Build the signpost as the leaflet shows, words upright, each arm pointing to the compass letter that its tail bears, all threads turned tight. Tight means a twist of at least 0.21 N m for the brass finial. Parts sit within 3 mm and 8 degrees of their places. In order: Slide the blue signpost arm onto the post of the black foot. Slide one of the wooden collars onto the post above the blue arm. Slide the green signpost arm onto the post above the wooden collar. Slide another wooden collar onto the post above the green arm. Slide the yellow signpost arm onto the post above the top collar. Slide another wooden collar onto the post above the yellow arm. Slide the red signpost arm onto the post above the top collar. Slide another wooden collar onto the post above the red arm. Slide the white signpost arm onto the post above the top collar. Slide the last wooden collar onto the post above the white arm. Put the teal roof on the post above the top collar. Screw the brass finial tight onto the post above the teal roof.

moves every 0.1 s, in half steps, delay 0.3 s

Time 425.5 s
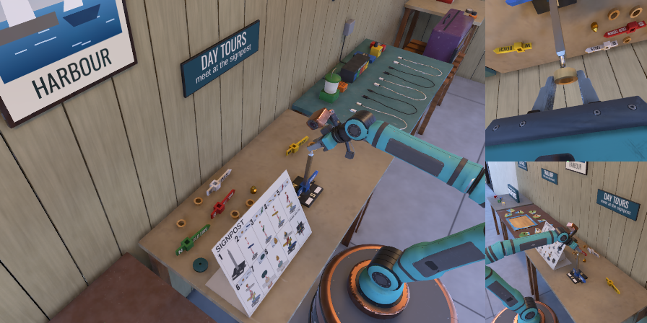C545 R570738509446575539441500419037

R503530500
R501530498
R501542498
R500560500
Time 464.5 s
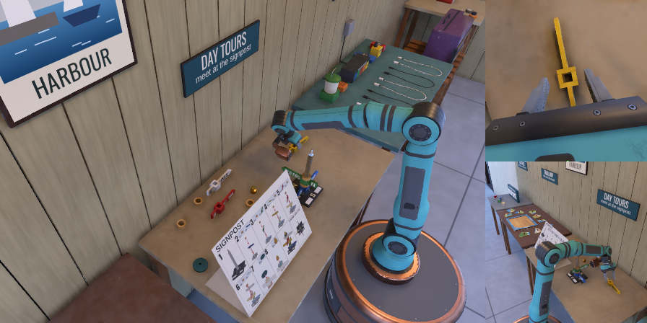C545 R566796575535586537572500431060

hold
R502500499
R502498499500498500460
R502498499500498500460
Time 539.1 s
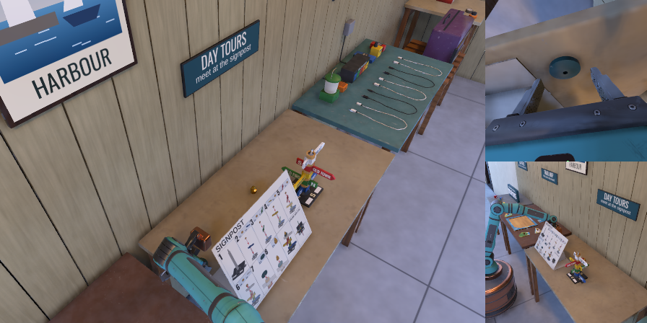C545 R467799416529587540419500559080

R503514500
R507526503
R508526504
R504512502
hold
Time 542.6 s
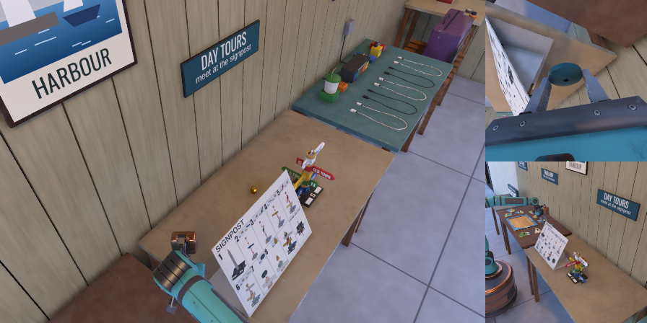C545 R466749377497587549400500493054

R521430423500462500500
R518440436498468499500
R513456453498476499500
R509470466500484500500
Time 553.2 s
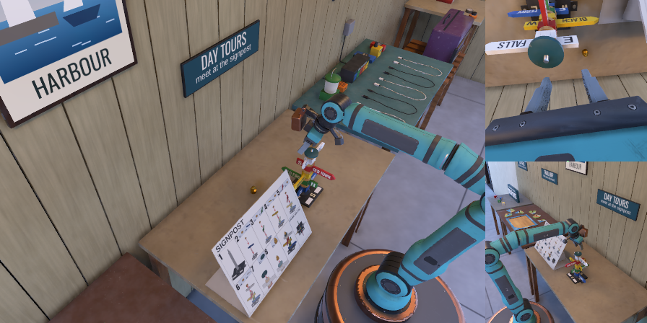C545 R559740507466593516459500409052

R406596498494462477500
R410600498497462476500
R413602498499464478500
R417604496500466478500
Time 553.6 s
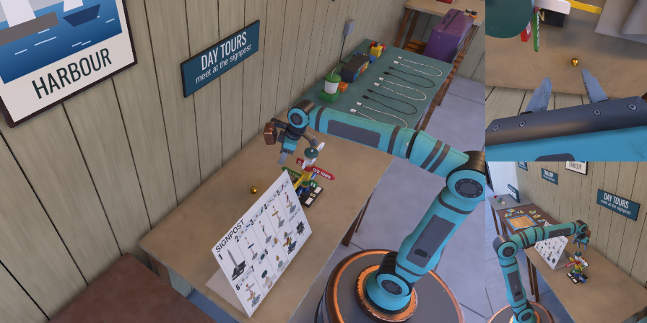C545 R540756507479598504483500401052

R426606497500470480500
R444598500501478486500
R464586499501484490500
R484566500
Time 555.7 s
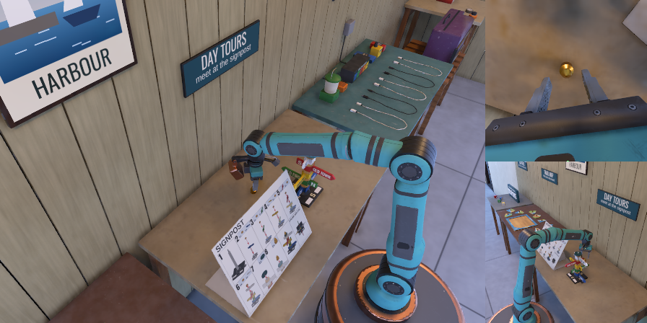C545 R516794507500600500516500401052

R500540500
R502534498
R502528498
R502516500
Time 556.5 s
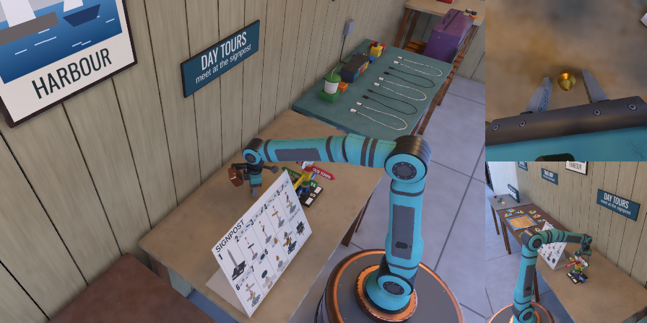C545 R516804507500600500516500401052

R502498500500500500460
R502498500500500500460
R502496498500500500470
hold
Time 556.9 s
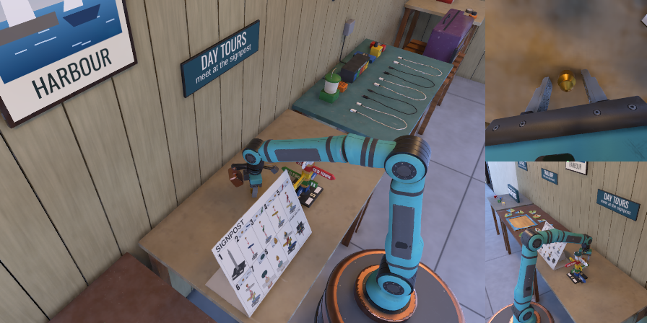C545 R516804507500600500516500401040

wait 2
R502472500
R506442501500496500500
R520406503500486502500
R535384508500472502500
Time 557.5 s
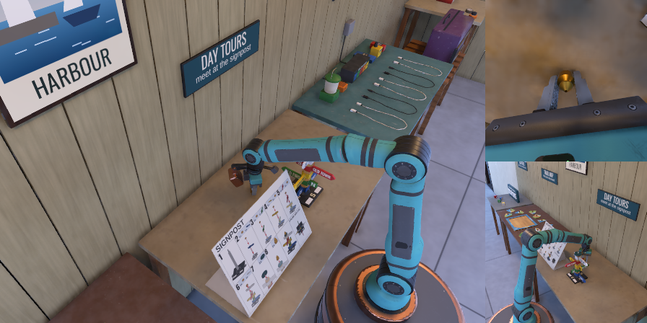C545 R516804507500600500516500401026

R553376512500460500500
R564378516500452500500
R570388516500448500500
R574390515500446500500
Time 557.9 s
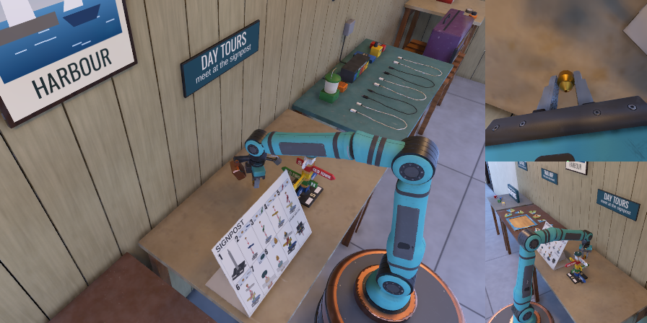C545 R519790507500600500524500403026

R575394516501444498500
R576396515501442498500
R577398514500442497500
R580402512499442499500
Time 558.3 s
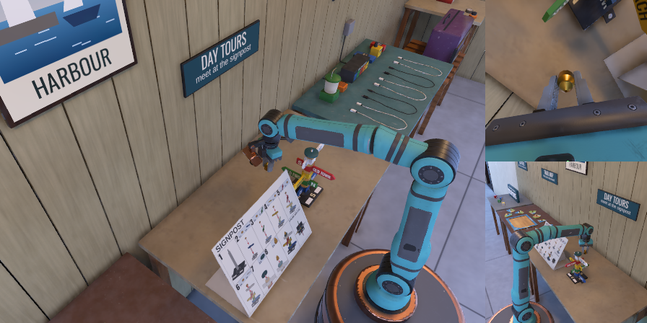C545 R531769510499600500554500416026

R584408511500442500500
R589416507500444500500
R591430500502446499500
R588448494501452497500
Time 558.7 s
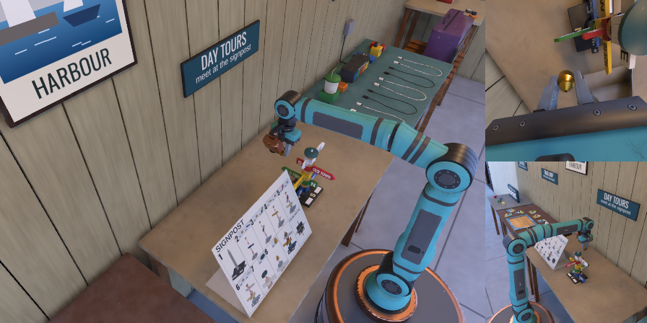C545 R545750513500600500581500441026

R577474482501458497500
R563496474499466498500
R543512470500478500500
R526516474500488500500
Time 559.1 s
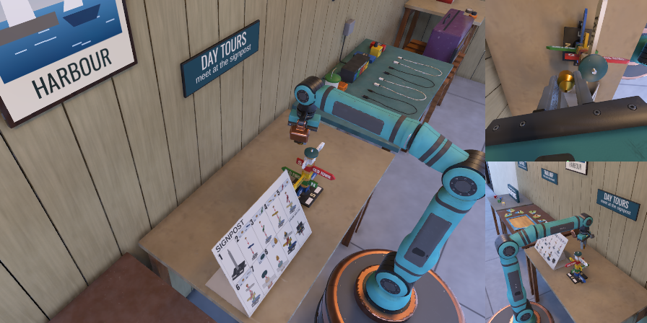C545 R562737514499600500596500473026

R512512482500494500500
hold
hold
hold
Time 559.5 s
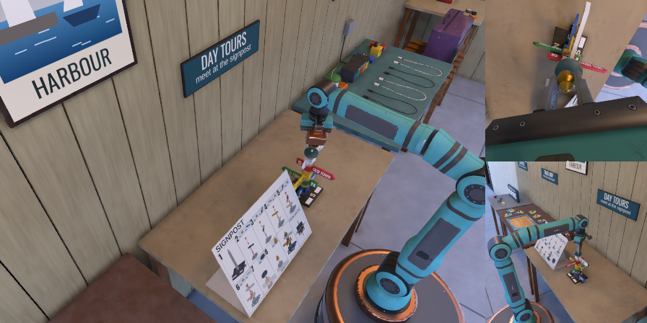C545 R571738509500600500599500489026

R500500498
R500504498
R502508498
R502510498
R502510498
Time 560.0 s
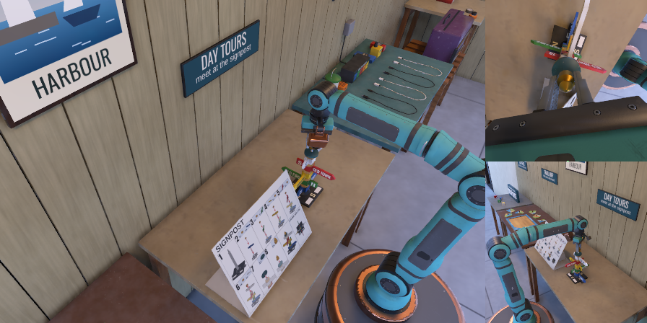C545 R571739508500600500600500490026

R502510498
R502508498
R502504498
hold
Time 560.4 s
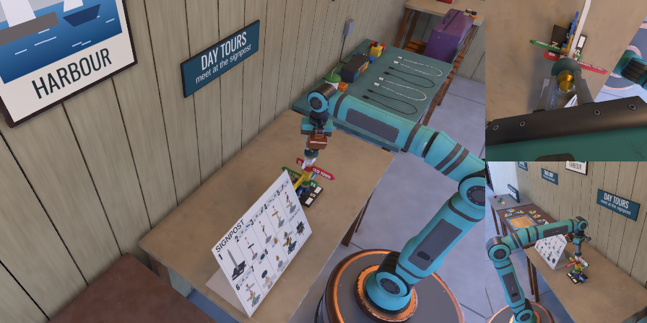C545 R571741508500600500600500490026

hold
hold
R500500500500508500500
R500500500500546500500
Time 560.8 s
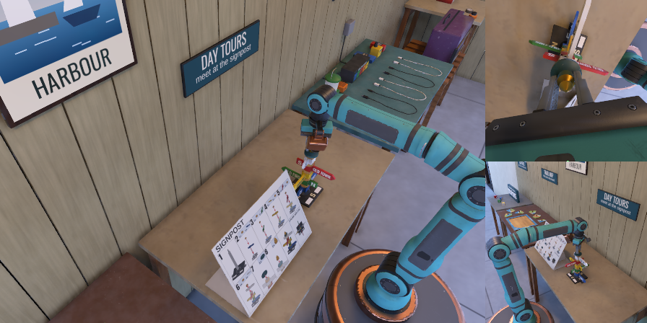C545 R571743508500600500600500490026

R500500498500588500500
R500500498500616500500
R502500499500626500500
R502500499500628500500
R501500499500628500500
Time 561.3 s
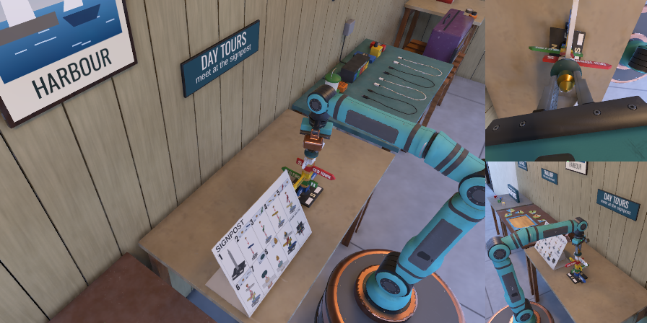C545 R571743508500600500594500466026

R501500498500628500500
R501500498500628500500
R502500498500628500500
R502500498500628500500
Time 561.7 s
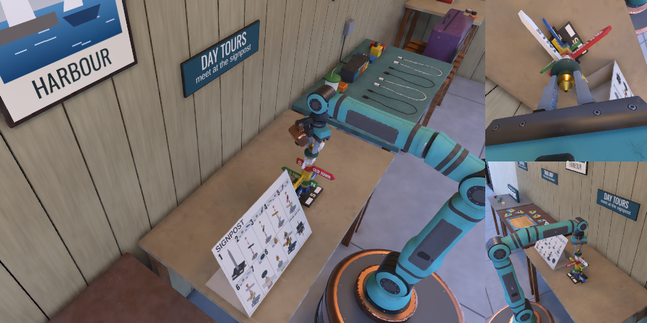C545 R571743508500600500540500408026

R502500498500628500500
R501500497500628500500
R500500497500628500500
R501500496500626500500
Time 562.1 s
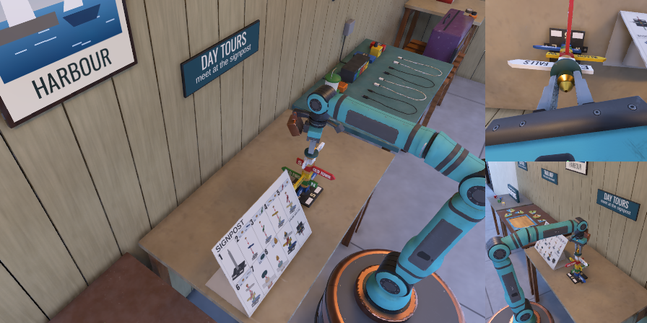C545 R571743508500600500460500408026

R502500497500626500500
R501500496500628500500
R501500496500628500500
R500500496500628500500
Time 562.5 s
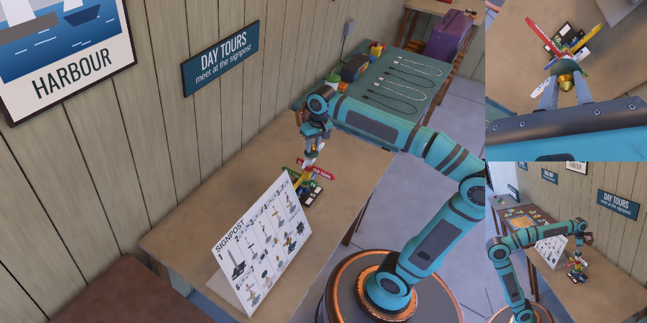C545 R571743508500600500406500467026

R499500496500626500500
R500500496498626501500
R500500497498628501500
R500500497500628500500
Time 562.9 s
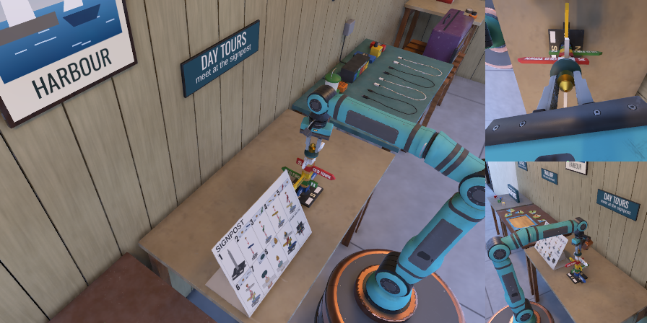C545 R571743508500600500411500546026

R499500497500628500500
R499500498500620500500
R498500498500588500500
R500500498500550500500
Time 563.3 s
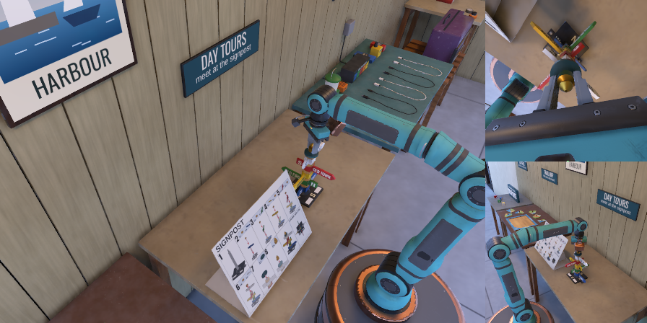C545 R571743508500600500473500596026

R499500498500524500500
R499500498501516502500
R499500498501514502500
R499502498500514500514
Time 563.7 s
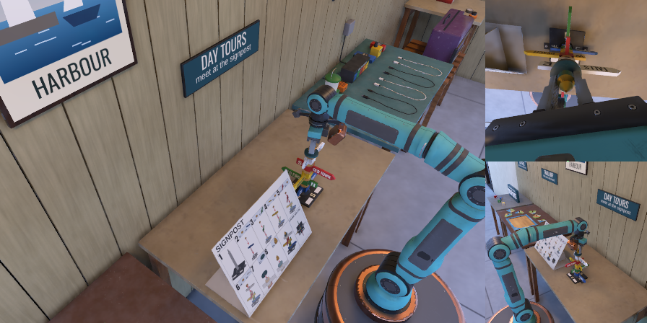C545 R571743508500600500531500595026

R499502498500510500500
R499500498500506500500
hold
hold
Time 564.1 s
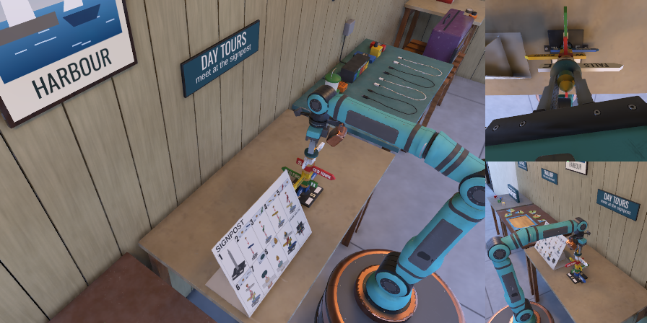C545 R571743508500600500541500591034

hold
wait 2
R502498499500456500500
R502498499500410500500
R502498499500380500500
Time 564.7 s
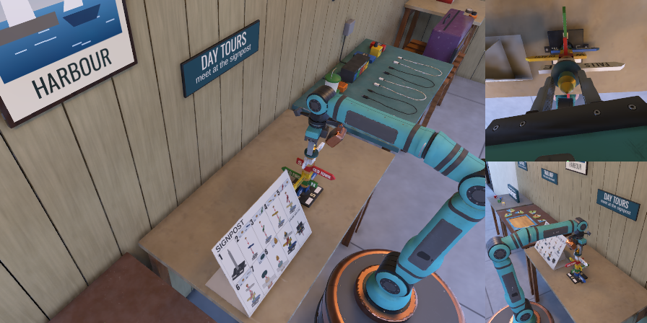C545 R571743508500600500543500590040

R502498498500376502500
R502498498500376502500
R502498498500376500500
R503498499500374500500
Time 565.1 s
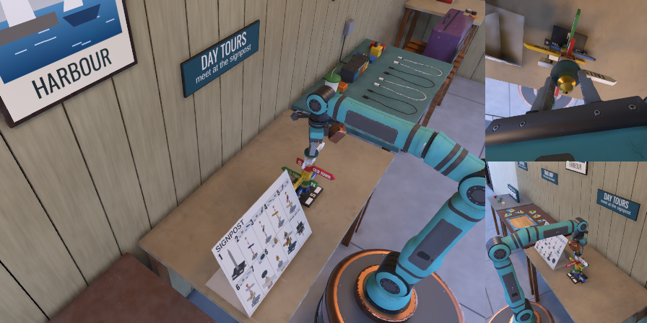C545 R571743508500600500500500600040

R501498498502374501500
R501498499501374501500
R502498499501376502500
R502498499500376500500
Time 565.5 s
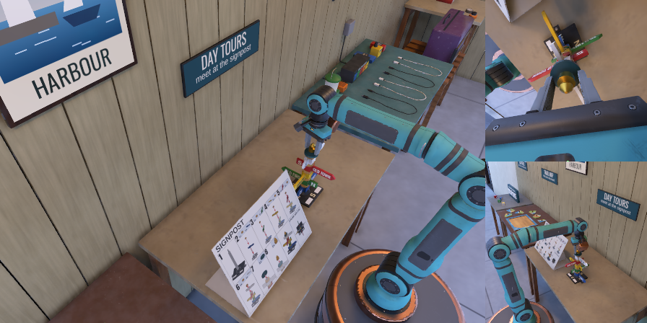C545 R571743508500600499428501569040

R502498498500376500500
R502498498500374500500
R500498498500374500500
R501498498500374500500
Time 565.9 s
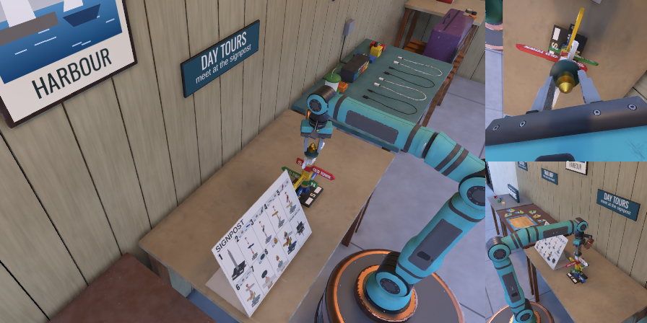C545 R571743508500600500400500496040

R501498498500376500500
R501498499501376501500
R502498499501376502500
R502498499500374500500
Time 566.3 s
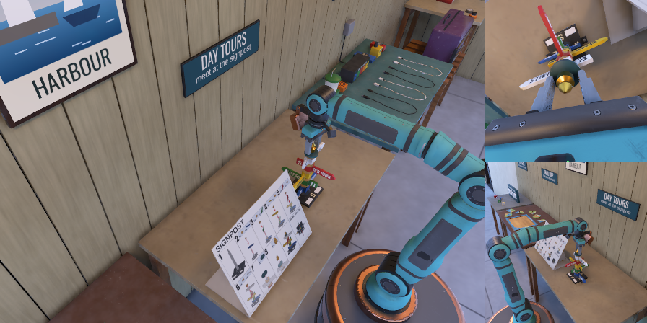C545 R571743508501600500434500425040

R502498500498374500500
R502498500498374500500
R502498499500376500500
R501498498500376500500
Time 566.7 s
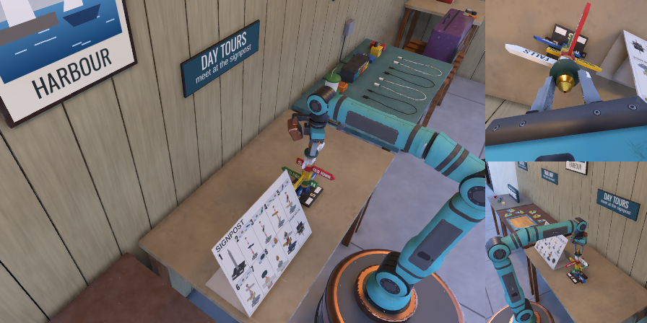C545 R571743508500600501508501400040

R501498498500374500500
R502498499500374500500
R502498499500374500500
R502498499500376500500
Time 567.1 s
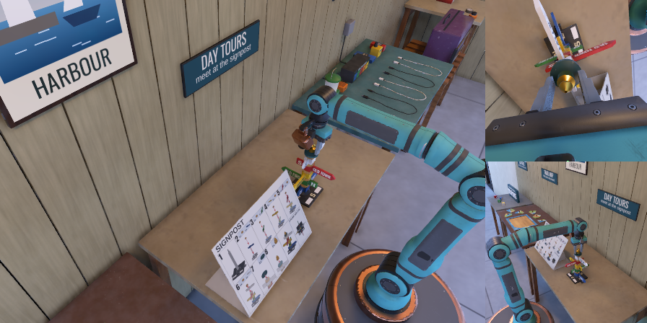C545 R571743508500600500577500437040

R502498500500380500500
R502498498500404500500
R501498498500432500460
R501498498501462498500
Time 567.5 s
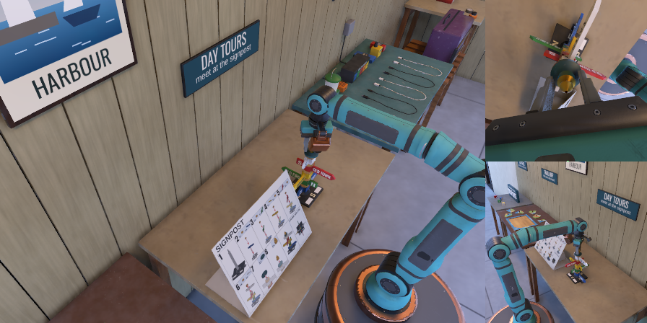C545 R571743508500600500599500512040

hold
R501498498500496500500
hold
hold
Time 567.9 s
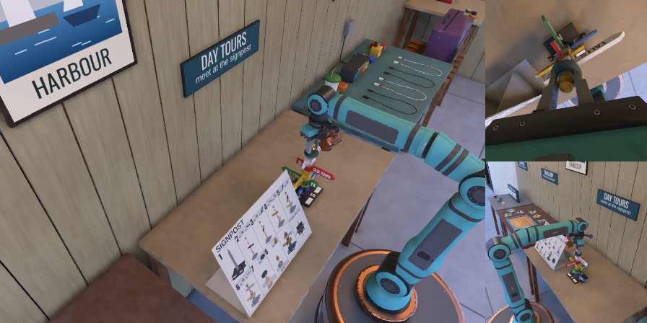C545 R571743508500600500581500558027

hold
hold
R500498497500544500500
R500498497500590500500
R501498498500620500500
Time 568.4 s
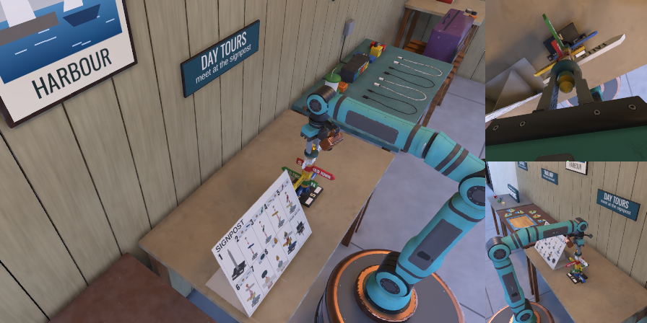C545 R571743508500600500580500560027

R501498498500626500500
R500498498500626500500
R500498498500624500500
R500498498500624500500
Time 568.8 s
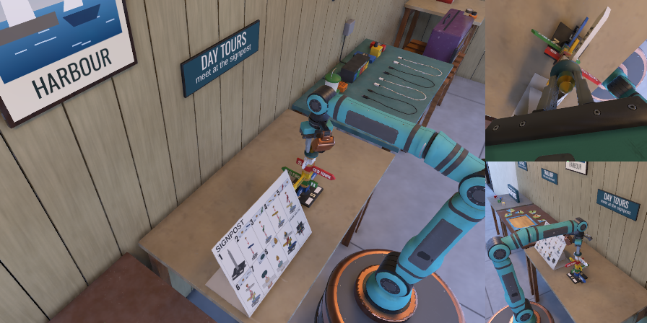C545 R571743508500600500600500509027

R501498497500626500500
R500498497500626500500
R500498497500626500500
R501498498500624500500
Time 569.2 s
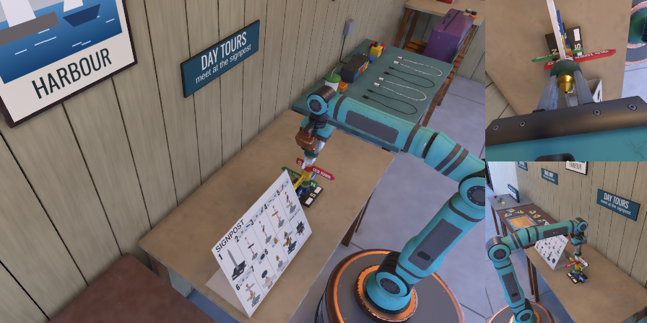C545 R571743508500600500576500435027

R501498498500624500500
R500498498500626500500
R500498498500626500500
R501498498500626500500
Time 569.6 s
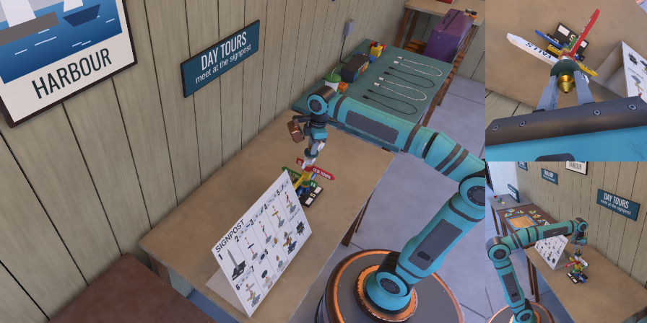C545 R571743508500600500505500400027

R501498497500624500500
R500498497500626500500
R500498497500626500500
R499498497500626500500
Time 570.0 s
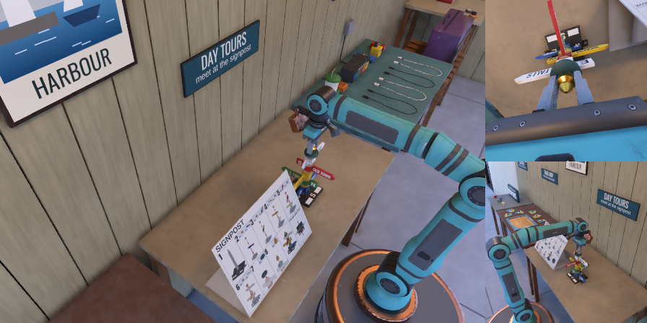C545 R571743508500600500431500427027

R501498498500624500500
R500498498500624500500
R500498498500626500500
R499498498500626500500
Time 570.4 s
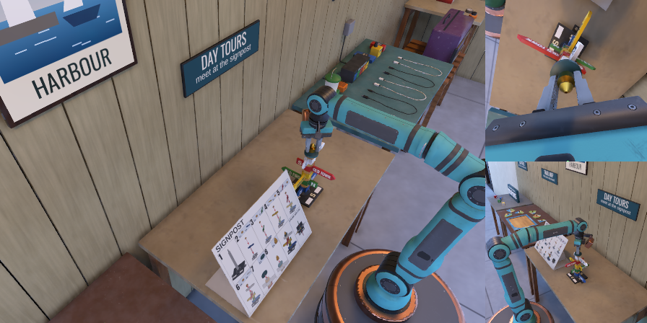C545 R571743508500600500400500499027

R501498497500626500500
R500498497500624500500
R500498497500624500500
R499498497500624500500
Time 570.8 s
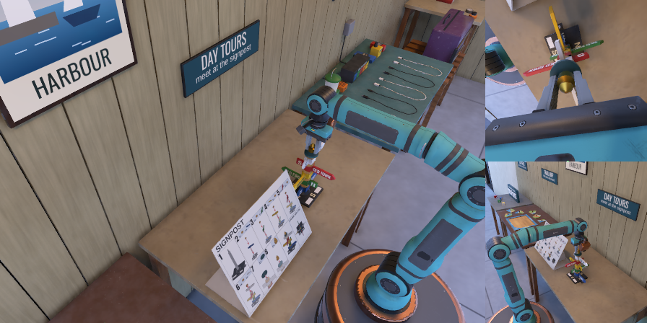C545 R571743508500600500430500572027

R501498498500622500500
R500498498500598500500
R500498498500568500513
R499498498500536500500
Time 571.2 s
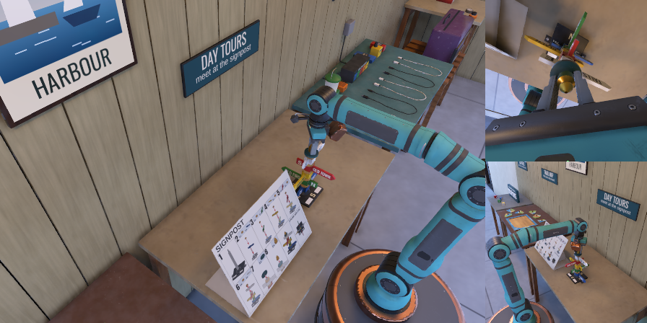C545 R571744508500600500503500600027

R499498498500516500500
hold
hold
hold
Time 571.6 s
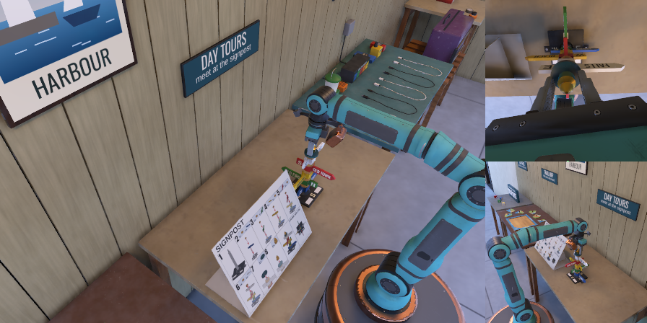C545 R571744508500600500543500591040

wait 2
R504498498500456500500
R504498498500412500500
R502498499501382502500
R500498498500376502500
R500498498500374500500
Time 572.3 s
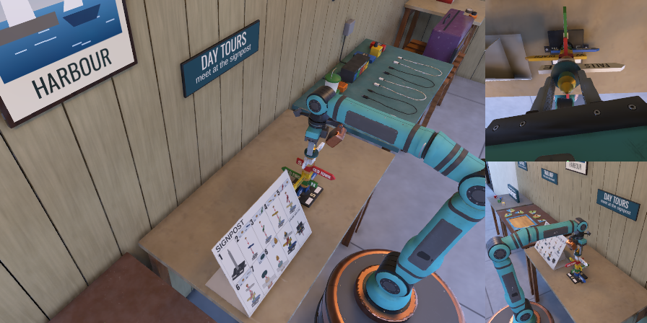C545 R571744508500600500537500593040

R502498498500374500500
R503498499502374501500
R503498499502374501500
R501496499501376501500
